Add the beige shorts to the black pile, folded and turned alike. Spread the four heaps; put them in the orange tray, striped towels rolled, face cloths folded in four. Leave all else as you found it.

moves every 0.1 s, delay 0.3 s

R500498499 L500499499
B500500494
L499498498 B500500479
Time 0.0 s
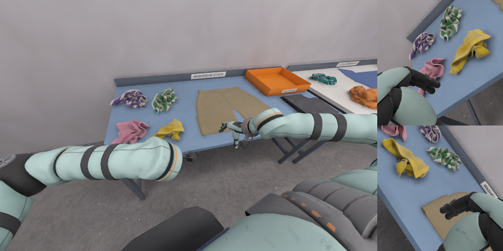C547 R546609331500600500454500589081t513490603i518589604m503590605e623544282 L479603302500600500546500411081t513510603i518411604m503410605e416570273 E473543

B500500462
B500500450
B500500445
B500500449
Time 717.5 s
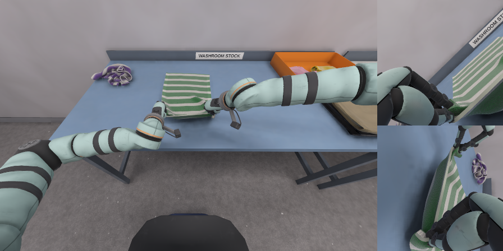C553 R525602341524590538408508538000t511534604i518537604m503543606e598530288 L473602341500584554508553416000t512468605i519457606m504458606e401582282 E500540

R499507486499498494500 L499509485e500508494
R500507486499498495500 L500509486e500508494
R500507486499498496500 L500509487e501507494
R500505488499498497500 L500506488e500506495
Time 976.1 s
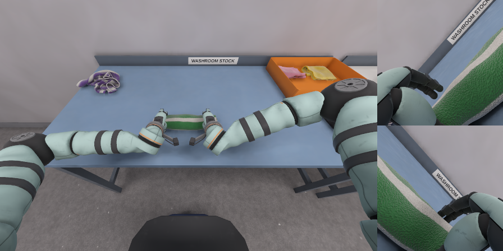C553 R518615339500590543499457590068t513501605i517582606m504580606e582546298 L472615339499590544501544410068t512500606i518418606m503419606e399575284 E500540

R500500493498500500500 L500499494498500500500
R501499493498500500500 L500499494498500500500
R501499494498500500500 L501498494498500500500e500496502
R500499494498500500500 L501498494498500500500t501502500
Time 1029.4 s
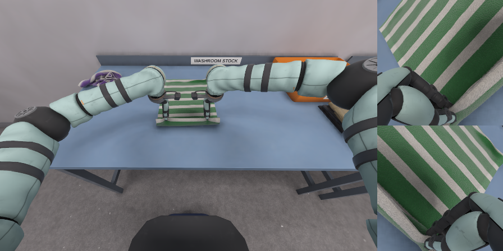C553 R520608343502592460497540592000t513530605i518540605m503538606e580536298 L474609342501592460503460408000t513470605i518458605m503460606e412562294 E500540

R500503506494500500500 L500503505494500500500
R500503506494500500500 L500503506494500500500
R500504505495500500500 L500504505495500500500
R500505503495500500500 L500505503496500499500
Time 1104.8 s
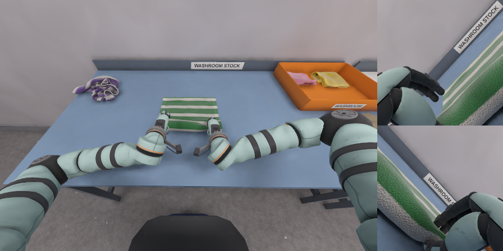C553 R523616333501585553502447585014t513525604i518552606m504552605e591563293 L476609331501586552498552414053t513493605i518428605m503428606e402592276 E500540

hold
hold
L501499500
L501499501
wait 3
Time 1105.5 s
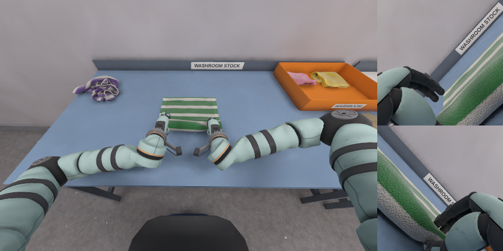C553 R523616333501585553502447585014t513525604i518552606m504552605e591564293 L477609331501585553498553415053t513493605i518428605m503428606e402593275 E500540

L500502499
L500506499
L500507500
L500507500
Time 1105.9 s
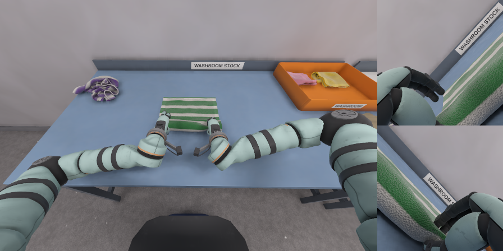C553 R523616333501585553502447585014t513525604i518552606m504552605e591564293 L477609332501585553498553415053t513493605i518428605m503428606e402593276 E500540

L500507500e499499501
L500507500e499498501
L500504500
hold
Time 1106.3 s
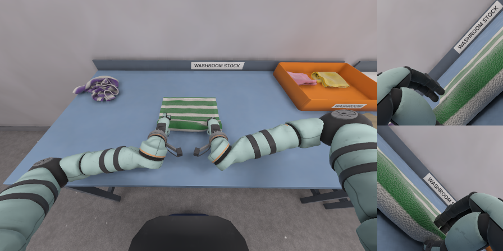C553 R523616333501585553502447585014t513525604i518552606m504552605e591563293 L477613332501585553498553415053t513493605i518428605m503428606e402593275 E500540

hold
Lt500496500i500506500m500506500
L500500501t500491500i500512500m500512500
Lt500490500i500512500m500512500
L501499501t500490499i500512500m500512499
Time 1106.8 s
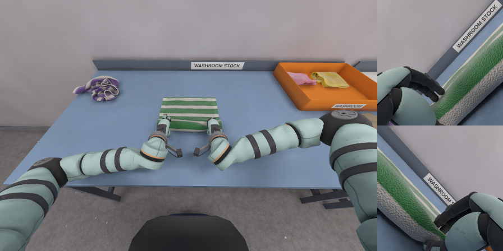C553 R523616333501585553502447585014t513525604i518552606m504553605e591564293 L476615332501585553498553415052t513493605i518428605m503428606e402593275 E500540

L501499501t500491500i500505500m500506500
L500499501t500496500i500505500m500504500
L500499501t500497500m500502500
L500499501t500494499i500505499m500504499
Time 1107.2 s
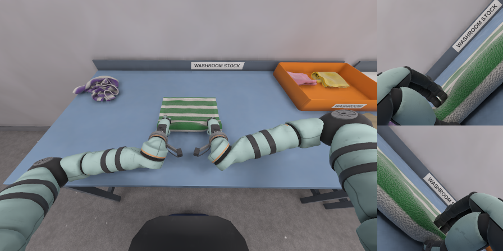C553 R523616333501585553502447585014t513525604i518552606m504552605e591564293 L477615333501585553498553415031t513484605i518440605m503440606e402593275 E500540

L500500501t502480494i499513496m500508497
L500500501t503473490i499518494m500511496
L500499501t502481493i499513496m500508497
L500499501t500491497i500507498m500505499
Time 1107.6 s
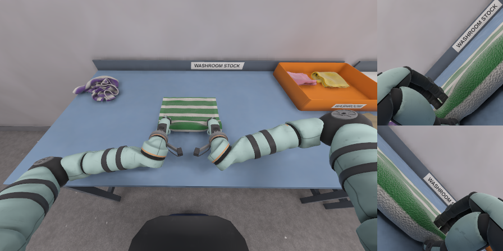C553 R523616333501585553502447585014t513525604i518552606m504552605e591564293 L477615334501585553498553415023t513479605i518444605m503444606e402593275 E500540

L500500501t500496499i500504499m500503500
L500500501t500498500i500503500
Lt499499500i500503500m500502500
Lt499500500i500502500
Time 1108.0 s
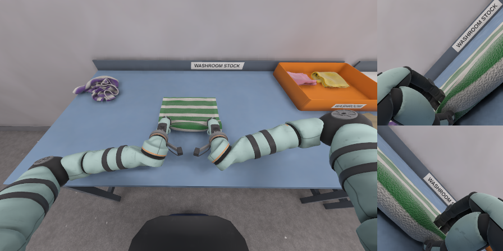C553 R523616333501585553502447585014t513525604i518552606m504552605e591564293 L477616334501585553498553415008t514470603i517450604m503448604e402593276 E500540

hold
Lt499499500
Lt499500501i500501500
Lt499500500
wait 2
R500497502495500500500 L500497502495500500500
R500495504490500500500 L500495504490500500500
R500494505488500500500 L500494505488500500500
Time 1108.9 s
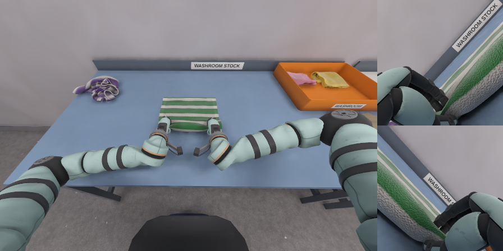C553 R523616333501585553502447585014t513525604i518552606m504552605e591564293 L477616335501585553498553415014t513475604i517449605m503448605e402593276 E500540

R500493505488500500500 L500493504488500500500e503489511
R500493504488500500500 L500493504488500500500
R500493504488500501500e500481502 L500493504488500501500
R500493505488500501500 L501493505488500501500
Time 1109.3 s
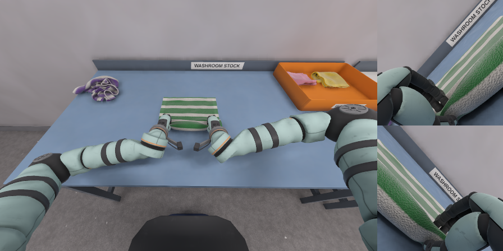C553 R523615335501591542502458591014t513525604i518552606m504552605e592559294 L477615336501591542498542409014t513475604i517450605m503449605e403591278 E500540

R501493506488500500500 L501493506489500500500
R501494506488500500500 L500493506489500500500
R500494506489500500500 L500494506489500500500
R500494506489500500500 L500494506489500500500
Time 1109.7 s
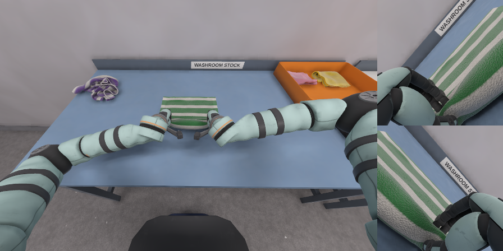C553 R523612336500597525502475597014t513525604i518552606m504552605e592550294 L477612337500597524498524403013t513475604i517450605m503449605e405586282 E500540

R500494507489500501500 L500494506489500500500
R500495507489500501500 L500495507489500500500
R500496507490500500500 L500496508490500500500
R500497508490500500500 L500497508490500500500
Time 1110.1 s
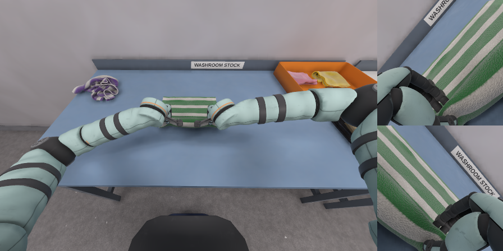C553 R523610339501600507502493600014t513526604i518552606m504552605e592546294 L477610340500600507498507400013t513475604i517450605m503449605e407582286 E500540

R500497508490500501500 L500497508490500501500
R500497508490500501500 L500497507490500501500
R500497508490500500500 L501497508490500500500
R501499508491500500500 L500499508491500500500
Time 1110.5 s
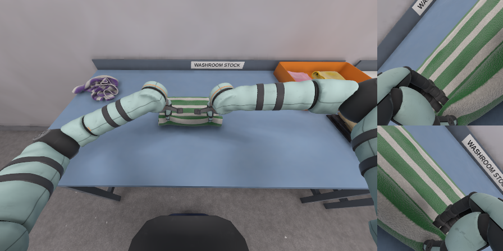C553 R523609342500600491502509600014t513526604i518552606m504552605e590543295 L477609343500600491498491400013t513475604i517450605m503449605e411578289 E500540

R501500507492500500500 L500500507492500500500
R500501507492500500500 L500500507492500500500
R500500507492500500500 L500501507492500500500
R500500507492500500500 L500501508492500500500
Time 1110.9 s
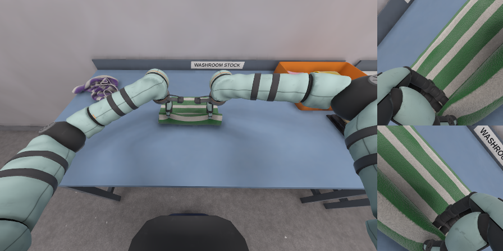C553 R523609345499597475502525597014t513526604i518552606m504552605e586543296 L477609347499597475498475403013t513475604i517450605m503449605e416574293 E500540

R500501508492500500500 L500501508493500501500
R500502508492500500500 L500501508493500501500
R501503508493500500500 L500502508493500500500
R501503509493500500500 L500503508493500500500
